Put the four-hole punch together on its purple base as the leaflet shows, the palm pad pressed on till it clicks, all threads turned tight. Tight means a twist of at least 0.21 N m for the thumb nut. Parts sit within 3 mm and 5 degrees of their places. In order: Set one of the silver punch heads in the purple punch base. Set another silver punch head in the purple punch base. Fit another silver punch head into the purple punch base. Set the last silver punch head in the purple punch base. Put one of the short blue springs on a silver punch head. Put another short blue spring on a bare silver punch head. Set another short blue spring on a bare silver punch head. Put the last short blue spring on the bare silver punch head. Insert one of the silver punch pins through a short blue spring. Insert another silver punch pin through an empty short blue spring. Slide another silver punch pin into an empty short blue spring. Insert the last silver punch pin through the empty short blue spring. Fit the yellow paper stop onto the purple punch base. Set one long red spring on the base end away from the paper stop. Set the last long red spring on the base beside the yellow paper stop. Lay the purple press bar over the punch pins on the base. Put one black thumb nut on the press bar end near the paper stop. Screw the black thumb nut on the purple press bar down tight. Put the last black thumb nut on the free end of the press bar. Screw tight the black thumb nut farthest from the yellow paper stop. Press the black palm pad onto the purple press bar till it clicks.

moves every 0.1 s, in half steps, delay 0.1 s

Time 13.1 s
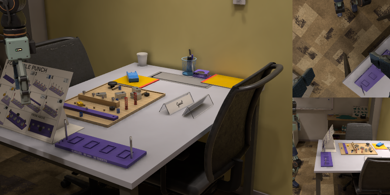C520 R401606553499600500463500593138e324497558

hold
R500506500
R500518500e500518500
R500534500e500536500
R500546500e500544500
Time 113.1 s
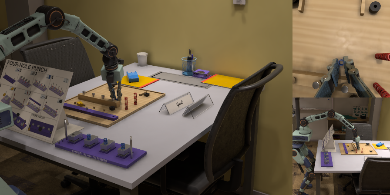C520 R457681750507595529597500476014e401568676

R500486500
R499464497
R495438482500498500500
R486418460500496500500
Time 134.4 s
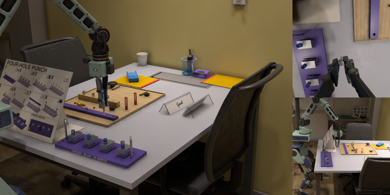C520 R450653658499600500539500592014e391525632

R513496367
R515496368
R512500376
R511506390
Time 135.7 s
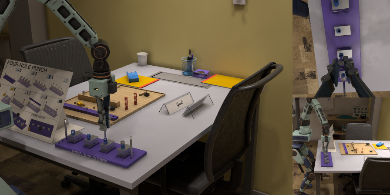C520 R454658616499600500539501592014e394525613

R499508502495500497500
R500510500
R500512500
R500512500
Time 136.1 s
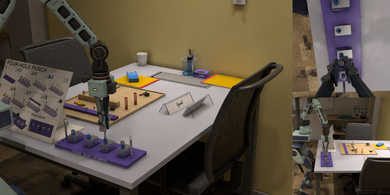C520 R454659617501600497539502592014e394525614

R500510500
R500510500
R500510500
R500510500
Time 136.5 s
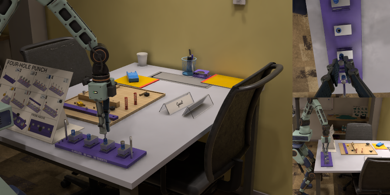C520 R454662616501600497539502592014e395526614

R500510500
R500512500
R500512500
R500510500
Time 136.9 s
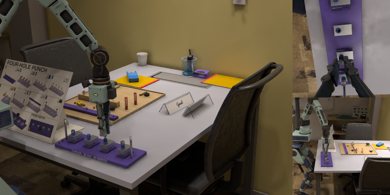C520 R454664616501600497539502592014e397527614

R500510500
R500510500
R500510500
R500510500
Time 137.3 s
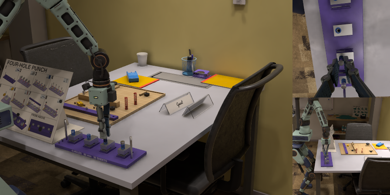C520 R454666616501600497539502592014e398528615

R500508500
R500504500
hold
hold
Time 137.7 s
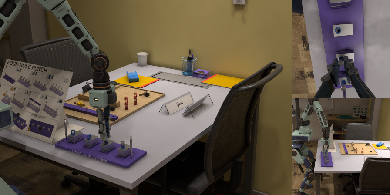C520 R454668616501600497539502592014e399529615

R500500500500500500514
hold
hold
hold
R499488502
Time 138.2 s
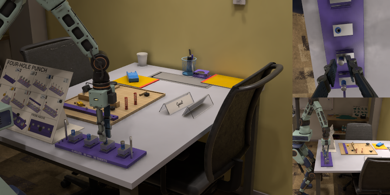C520 R454668616501600497539502592028e399529615

R499466502
R495450523500498500500
R490446558500494500500
R484458593499490502500
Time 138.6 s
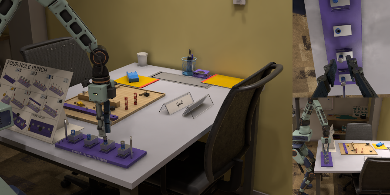C520 R453662618501600497538502592029e395526615

R478482613499488502500
R477500622502488501500
R476506623502486501500
R477506622500486500500
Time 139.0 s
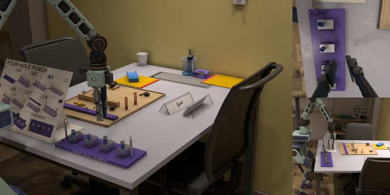C520 R449657641501600497530503595029e391524625

R478506624502488501500e507514548
R478506624502488501500e509516544
R476508623502488501500
R475506625502488501500
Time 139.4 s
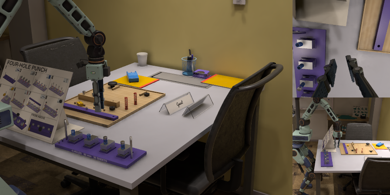C520 R444658668500600497521503598029e392526636

R477506622502486501500
R477506622503486499500
R476508623503488499500
R477506622503488499500
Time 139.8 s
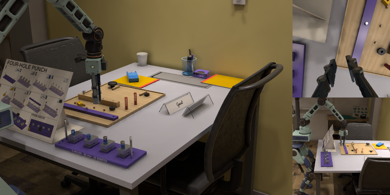C520 R439659695500600497511503599029e393532649

R478506620502486501500
R478506620502488501500
R477508622503488499500
R476506623503488499500
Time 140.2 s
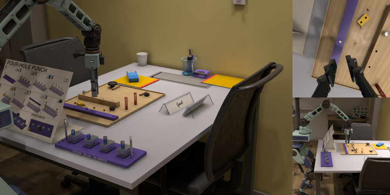C520 R434661721499600497502503600029e393542663

R477506622503488499500
R480512614503488499500
R483520599503490499500
R488528569503492499500
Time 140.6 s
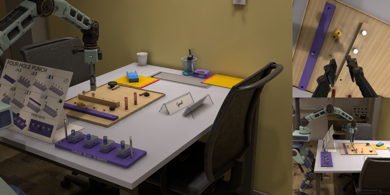C520 R429662747499600498492502600029e391557678

R496530531
R501524506
hold
R500502500
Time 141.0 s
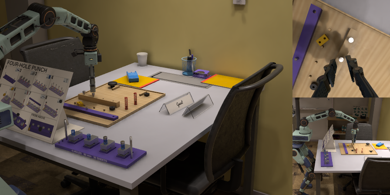C520 R428668756500600499489501599029e390568684

hold
hold
R500514500
R500526500
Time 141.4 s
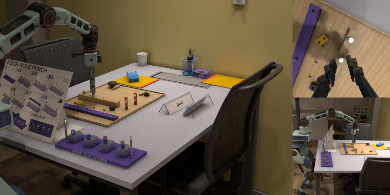C520 R428669756500600499489501599029e390567684

R502528501
R500518500
R500510500
hold
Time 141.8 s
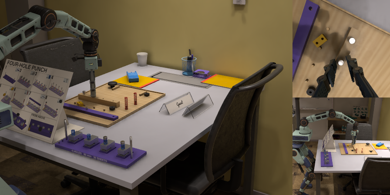C520 R428674756500600499489501599029e391570685

hold
hold
R500500500500500500479
hold
hold
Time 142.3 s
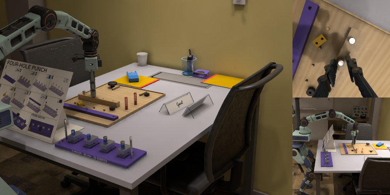C520 R428674757500600499489501599022e391570685

hold
hold
hold
R500486500
R500464500
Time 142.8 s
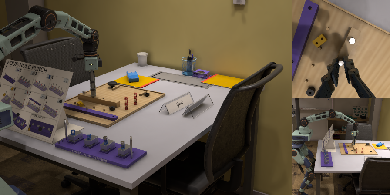C520 R428674757500600499489501599014e391571685

R500438486e502456479
R502422461e502428461
R508426426e503408442
R507456399e503408430
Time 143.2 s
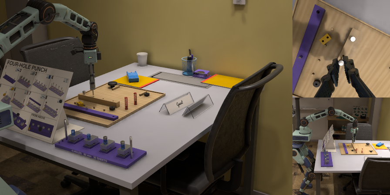C520 R428662753500600500489500599014e391560680

R508482378e503414423
R508492371e501426422
R508494371497498501500
R510496370
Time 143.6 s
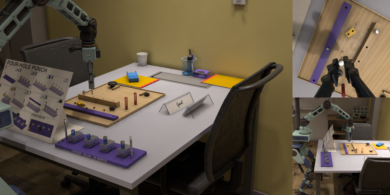C520 R430656728500600500489500599014e391541663

R511494371
R511494371
R510494372499500502500
R508494371
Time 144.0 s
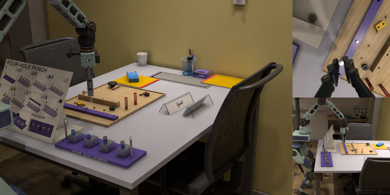C520 R432655700500600500488500599014e389529647

R510494370
R510496370
R510496370
R511494371
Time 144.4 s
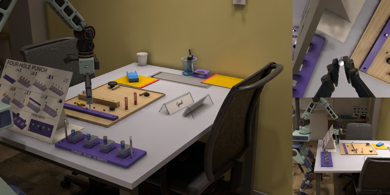C520 R434654672500600500488500599014e385522633

R511494371
R508494371497498501500
R508500378
R509508393
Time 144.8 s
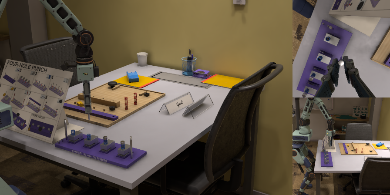C520 R436652644500600500488500599014e381518621

R506520425
R502528465e521510483
R500526493
R502512501500500500500
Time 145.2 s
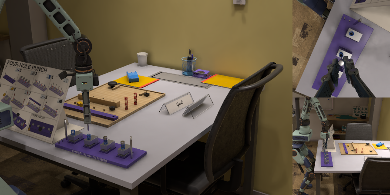C520 R437656627499600500487500599014e383519615

R499502502
hold
R500500500
hold
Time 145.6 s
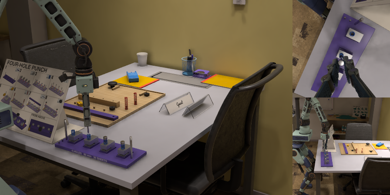C520 R437658627499600500487500599014e385519614

R500504500496500502500
R500506500
R501510503
R500510500
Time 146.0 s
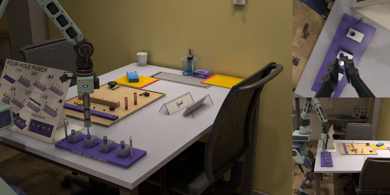C520 R437659627498600498487502599014e386520615

R500510500
R500510500
R500510500
R500510500
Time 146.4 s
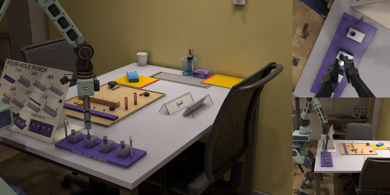C520 R437661627498600498487502599014e387521615

R500510500
R500512500
R500512500
R500510500
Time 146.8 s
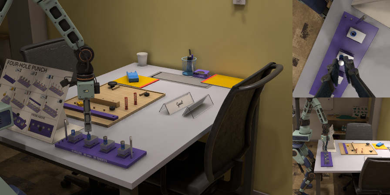C520 R437664627498600498487502599014e389522616

R497510501
R497510501
R500510500
R500510500
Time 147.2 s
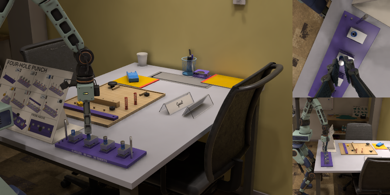C520 R437666627498600498487502599014e391523616

R500510500
R500508500
hold
hold
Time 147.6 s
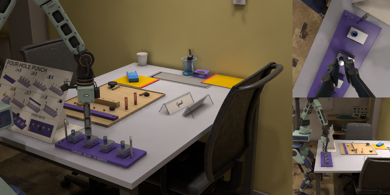C520 R437668627498600498487502599014e392524616

hold
R500500500500500500514
hold
hold
hold
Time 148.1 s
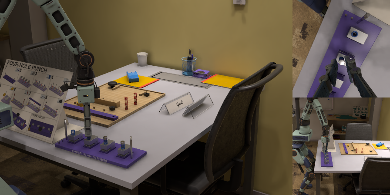C520 R437668627498600498487502599027e393524616

hold
hold
R500488500
R501464503
R496442521
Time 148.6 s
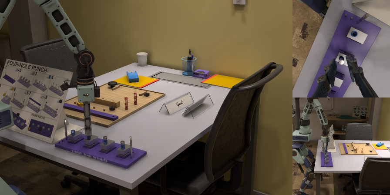C520 R437666627498600498487502599028e392523616

R491430554
R488438588
R484462612
R480484624
